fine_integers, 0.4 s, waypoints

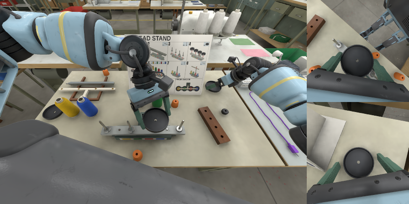R 760 -203 786, 33 37 -87, 74 -68 -1, 110. L 370 62 909, -34 -35 -87, -73 68 0, 90. Base. Head 17 53. Camera 210 21 1220, 57 17 -80, 29 -96 0
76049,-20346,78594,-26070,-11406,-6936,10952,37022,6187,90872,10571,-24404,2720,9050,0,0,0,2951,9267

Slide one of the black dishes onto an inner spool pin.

76075,-20326,77684,-26076,-11407,-6952,10952,36987,6221,87223,10575,-24400,2728,7500,0,-6,0,2949,9267
